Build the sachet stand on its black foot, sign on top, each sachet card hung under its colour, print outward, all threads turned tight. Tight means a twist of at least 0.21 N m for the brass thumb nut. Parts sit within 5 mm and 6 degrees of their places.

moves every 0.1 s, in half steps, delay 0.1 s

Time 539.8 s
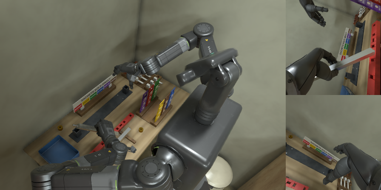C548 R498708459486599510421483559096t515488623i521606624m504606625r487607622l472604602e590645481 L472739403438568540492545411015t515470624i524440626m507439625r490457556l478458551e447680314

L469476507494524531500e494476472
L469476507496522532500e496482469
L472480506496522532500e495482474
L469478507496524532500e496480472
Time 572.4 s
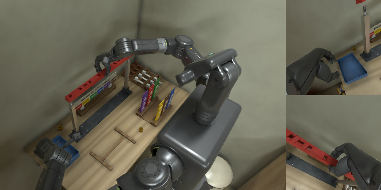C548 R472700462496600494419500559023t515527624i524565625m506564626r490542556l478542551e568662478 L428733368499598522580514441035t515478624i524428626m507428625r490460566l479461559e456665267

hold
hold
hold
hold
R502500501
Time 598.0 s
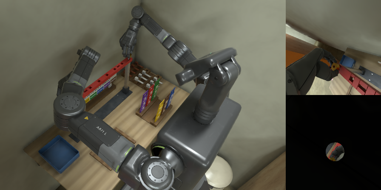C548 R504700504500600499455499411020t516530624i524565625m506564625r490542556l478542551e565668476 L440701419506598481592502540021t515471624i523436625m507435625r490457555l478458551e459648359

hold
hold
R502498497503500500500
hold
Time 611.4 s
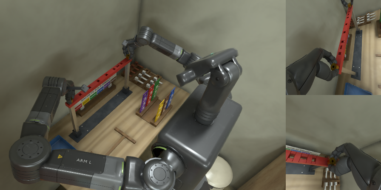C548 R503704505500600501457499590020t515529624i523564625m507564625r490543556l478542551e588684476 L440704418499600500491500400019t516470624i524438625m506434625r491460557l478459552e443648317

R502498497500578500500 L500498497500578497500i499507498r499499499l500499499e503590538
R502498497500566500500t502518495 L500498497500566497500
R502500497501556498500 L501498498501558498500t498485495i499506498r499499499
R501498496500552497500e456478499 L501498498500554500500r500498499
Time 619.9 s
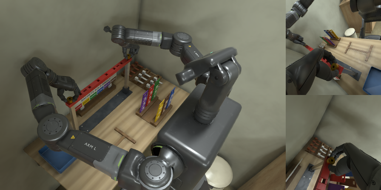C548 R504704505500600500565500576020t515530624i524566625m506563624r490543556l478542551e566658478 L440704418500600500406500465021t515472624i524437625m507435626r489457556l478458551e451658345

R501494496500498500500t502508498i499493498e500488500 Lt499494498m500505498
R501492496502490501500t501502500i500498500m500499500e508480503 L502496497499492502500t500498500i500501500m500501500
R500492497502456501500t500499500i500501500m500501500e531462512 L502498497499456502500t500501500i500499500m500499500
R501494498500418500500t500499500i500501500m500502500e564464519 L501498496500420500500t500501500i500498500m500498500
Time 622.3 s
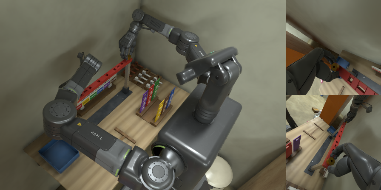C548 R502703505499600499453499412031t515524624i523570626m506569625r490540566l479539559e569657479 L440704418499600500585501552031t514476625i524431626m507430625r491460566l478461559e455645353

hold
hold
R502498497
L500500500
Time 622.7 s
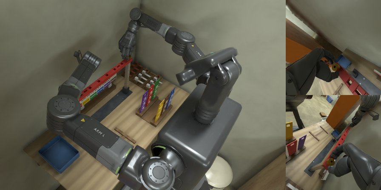C548 R503703505499600500455500411031t515524624i523570626m506569625r490540566l479539559e569657479 L440703418499600500584500555031t514476625i524431626m507430625r491460566l478461559e456645353

hold
R498500499
R500500497 L501498496
R501500496
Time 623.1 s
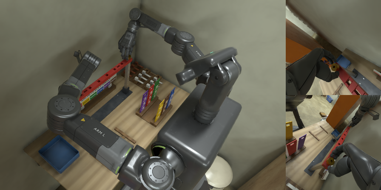C548 R503703505500600500455500411031t515524624i523570626m506569625r490540566l479539559e568657478 L440704418500600500584500555031t514476625i524431626m507430625r491460566l478461559e456645354

hold
hold
Rt500501500i500498500m500499500 Lt501498500i500502500m500501500
R502496497t500505500i500494500m500495500 L500498497500502500500t501494500i500506500m500505500
R502496497500510500500i500494500 L500498497500510500500
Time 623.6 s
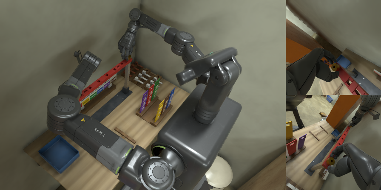C548 R503704505500600500455500411028t515525624i523568626m506568625r490540566l479539559e568657478 L440704418500600500584500554027t515475625i524433626m507432625r491460566l478461559e456645354

R504496498502526501500t500505500i500495500m500495500 L500498497501526498500t500495500i500505500m500505500
R504498498503562500500t500504499i500497499m500499499 L500498497501560498500t500495498i499502499m499502499e479486458
R504498498503594500500t502511497i499494498m500497498r500500498l500500498 L500498497500594500500t500487496i499505498m499505498r499500498l501499498
R502496497500608500500t503517495i498491497m500494497r500500497l501500497 L502498494500608500500t501481494i499507497m499507497r500500497e466480413
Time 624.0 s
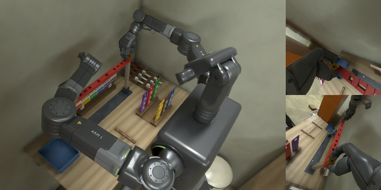C548 R503704506501600502425502434021t514529624i524566626m506564625r490540566l479539559e583659481 L440704418500600500598500519022t516472624i524436625m506435625r490460566l479461559e451643345

R501496496500608503500t504516495i498490497 L502498494502608501500t501481494i499508497l501499497
R498496496500602503500t504516495i498489497r500500497l501501497 L499498494503602500500t500482494i499509497m500508496r500500497
R498496496500594503500r500500497e560480498 L498498496500592500500t500482494m500509496r500500497l500500498e480504421
R500496497500588503500l500500498 L497498498500588500500l500500498
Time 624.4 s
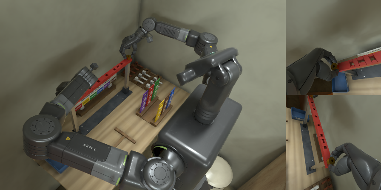C548 R503704505501600501400501499019t514530624i524566626m506563624r490540562l479540555e600657481 L440704418500600500587500451020t516470624i524436625m506435625r490460562l479460556e446642328

R500496497500588503500t504512496i499491497m500497499r500500497l500500498 L498498499501588498500i498509498r500500497l500500498
R500496497500588503500t503510497m500498499l500500498 L500498497501586498500e494504449
R500496497500586500500t504512496i499490497m500497499r500501497l500501498 L500496497503584500500t499482495r500499497l500499498
R500494497500584500500t504516495i498489497m500495498l500501498 L498496499503582500500
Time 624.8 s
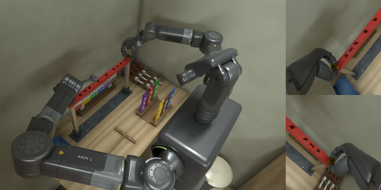C548 R504704505500600500417500556019t514530624i524566625m506563624r490540559l479540553e602654481 L440704418500600499543499410020t516470624i524436625m506435625r491460559l479460554e444643318

R500494497500582500500r500501498 L498498499503580500500
R500496497502580501500t504518495i498487497m499494498l500501499 L498498499501578498500t499483494r499499498l500499498
R500496497502580501500r499501499l500501499 L498498499500580500500e498558516
R501496498500580500500 L498498499502582501500t499484495i499508498m500508498e501572528
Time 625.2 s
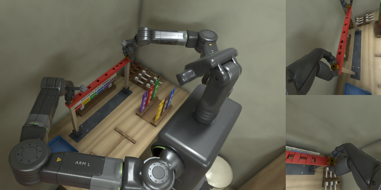C548 R504704505500600501459499591018t514530624i524566626m506562624r490541557l478541551e594654482 L440704418500600499490499401020t516470624i524437625m506435625r490459556l478458551e443651317

R501496498500588500500 L500498497502590501500t498487496i499506498m501507498r500498499e506576551
R501496498498600499500t504514496i498490497m500497499r500501499 L500498497500600500500t498490497i499505498m501506498
R501496496500610497500t504512497i498491497m501498499 L501498498500608500500
R501498496500612497500t504510497e394496476 L501498498502612501500t499487496i499506498
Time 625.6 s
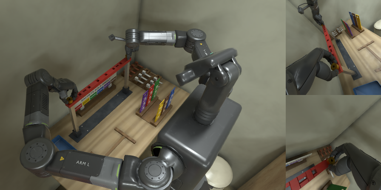C548 R503704505500600500524500597019t515530624i524566626m506562624r490542556l478542551e577655481 L439704418501600500430500428021t515471624i524437625m507435625r490457556l478458551e446662331

R502498494501598498500t504509498m500499500e413480475 L502498497502598501500t500483495i499508498m499508497
R504496495500558500500t504510497m500499500r500501500 L504496498499558502500t500481494m499509497
Rt504511497i498490497
Rt503508498i498492498m501500500 Lt500483495
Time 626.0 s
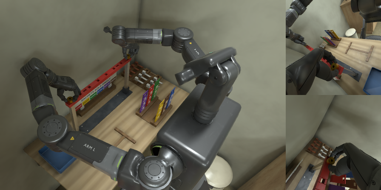C548 R504704505500600500564500577019t515530624i524566626m506562624r490543556l478542551e566652478 L440704418501600500406501466020t515470624i524437625m506434625r490457556l478458551e451660346

R501496496 Lt499488497i498505499m500507498
hold
Lt499489497
hold
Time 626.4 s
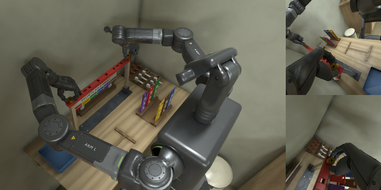C548 R504704505500600500564500577020t516529624i524566626m507562624r490543556l478542551e566652478 L440704418500600500406500465020t514471624i523437625m506434625r490457556l478458551e451660346

R502494497 Lt500490497i500505498m501506497
R502492497 Lm501506498
L501498496
Rm499499500 Lt500489497
Rt503510497i499490497 Lt500487497m499507498
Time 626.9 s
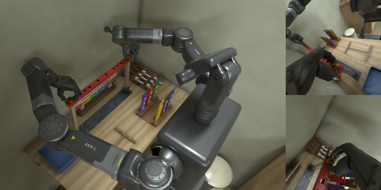C548 R504704505500600500564500577020t516529624i524566626m506562625r490543556l478542551e566652478 L440704418500600499406500465021t514471624i524437625m507434625r490457556l478458551e451659346

Rt502509498i499492498 Lt500489497m499506498
Rt501504499i499497499 Lt500495499i499502500m500503499
R500494497501498498500t500499500i499500500m501501500 L501498496502496501500t500501500i500499500m501500500
R500494497500466500500t500499500i500501500m501502500 L501498496502464501500t500501500i500499500m501499500
R500496497500426500500t500498500i500502500m501503500e557470514 L501498493502426501500t500502500i500498500m500498500
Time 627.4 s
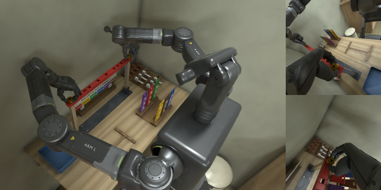C548 R504703505500600500558500582022t515528624i524567626m506563625r490543556l478542551e568652478 L439704419499600500410499457023t514473624i524436625m507433626r490457556l478458551e450660343

R501496496500400500500t500498500i500503500m500503500 L501498493501400498500t500502500i500498500m500497500
R502498494498394499500t500496500i500504500m500504500 L502496494501394498500t500503500i500497500m500497500e476500393
R502500497500398500500t500497500 L502498497501396498500i500497500
R502498501500404500500t500498500i500501500m500503500r500499502l500499501 L504498498503402500500m500499500r500501502l500501501
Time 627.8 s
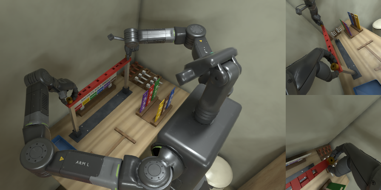C548 R504703505501600500490500600030t515524624i524571626m507567625r490543556l478542551e585648481 L439704417500600499459499409029t514475624i524433625m507430626r490457556l478458551e444661322

R500498500499408502500r500496504l500499503 L503496500503408500500
R500500500499412502500i500499499r500499505l501497504 L503498500501412498500i500499500l500501501
R501500498499414502500m500501500r500499503l501498505 L501498498501414498500t501500500r500500502l500500502
R501498498500412500500r500500502l500500504 L502498497501412498500r500502506l501501505
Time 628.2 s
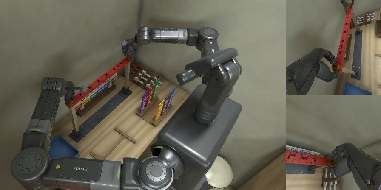C548 R504703505501600500434500575031t515524624i524570625m507569625r490541561l479539555e599651481 L440704418500600500520500402031t514476624i524431625m507430626r490458558l478459552e443656315

R501498498500412500500r500500502l500500502 L501498498501412498500l500500504
R498498499499414502500r500500502l500500502e513504500 L500496500500412500500i499499500r500500504l500501502e500496523
R498498499499414502500r500500502l501499502 L500498500500412500500r500500502l500500502
R498496499500414500500r500500502l501500502 L501498498500412500500m499501500r500500502e508492562
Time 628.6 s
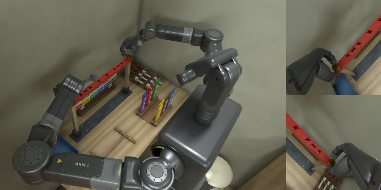C548 R503703505501600500403501524031t515524624i524570625m507570625r490541563l478539558e602652481 L440704418500600501572500431031t515476624i524430625m507430626r490459563l478460556e443654321

R500496497500410500500r500500502e462528503 L501498498500410500500
R500498497500408500500r500500502 L500498497500408500500r500500502l501500501
R501500496500402500500 L500498497498402499500
R499496494499396502500 L501498498498396499500l500500501e532496596
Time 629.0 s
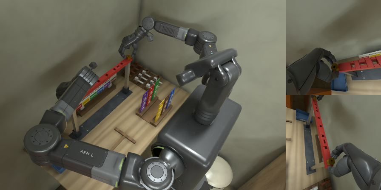C548 R503703506501600501408501462031t515524624i524570625m507570625r490541565l479539559e592657482 L440704418500600501599500488031t515476624i523430625m506430626r490460566l479460558e447654336

R499496494500392500500 L502500497498392499500l500501501
R499498494500394500500 L502498497498396499500e547444592
R501498493500426500500 L502500494498428499500e538436565
R502496494500466500500 L498490496502464501500
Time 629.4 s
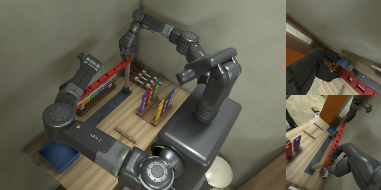C548 R503703505499600500452499412031t515524624i524570625m507570625r490541565l479539559e570657479 L440704418500600500585500552031t515476624i523430625m506430626r490460566l478461559e455646353

R505496496501492498500
hold
R501496496
Rt500504500i500497500m500496500 Lt500496500i500504500m500505500
